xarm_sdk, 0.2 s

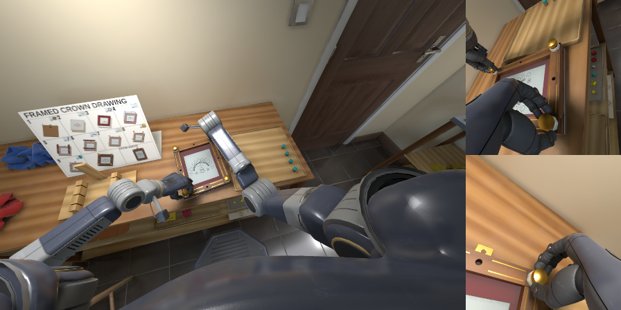R 614 -19 856, 0 1 -100, 100 -9 0, 17, tips 16 31 125, 25 63 126, 6 63 125, -10 40 59, -21 39 54. L 348 129 853, 0 -1 -100, -58 82 0, 25, tips 15 -27 124, 24 -67 125, 6 -66 125, -10 -41 56, -22 -41 51. Base. Head -13 57. Camera 101 -13 1467, 52 -12 -84, -22 -97 0
right.set_servo_cartesian([614.1, -18.6, 855.7, -179.8, -0.4, 84.8])
right.set_gripper_position(152)
right.move_thumb(15.6, 31.3, 124.8)
right.move_index(24.5, 63.5, 125.5)
right.move_middle(6.3, 63.4, 125.2)
right.move_ring(-9.8, 40.5, 58.9)
right.move_little(-21.2, 39.4, 53.7)
left.set_servo_cartesian([348.2, 129.2, 853.5, -179.7, -0.3, -144.7])
left.set_gripper_position(217)
left.move_thumb(14.8, -26.9, 124.3)
left.move_index(23.8, -66.6, 125.4)
left.move_middle(5.6, -66.1, 124.8)
left.move_ring(-9.9, -41.4, 56.2)
left.move_little(-21.8, -41.4, 51.1)
base.move(0.0, 0.0, 0.0)
head.move(-13.0, 57.3)

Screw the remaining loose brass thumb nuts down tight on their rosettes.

right.set_servo_cartesian([614.8, -18.6, 857.2, -179.8, -0.4, 62.0])
right.set_gripper_position(20)
right.move_thumb(16.6, 44.2, 121.2)
right.move_index(23.1, 57.5, 123.9)
right.move_middle(6.0, 57.3, 122.7)
right.move_ring(-9.9, 41.1, 57.2)
right.move_little(-21.1, 40.3, 52.1)
left.set_servo_cartesian([349.7, 129.2, 853.9, -180.0, 0.0, -121.8])
left.move_thumb(14.8, -28.4, 124.3)
left.move_index(23.8, -65.1, 125.4)
left.move_middle(6.0, -67.1, 125.3)
left.move_ring(-9.9, -40.4, 61.7)
left.move_little(-21.3, -39.9, 55.6)
head.move(-12.9, 57.2)
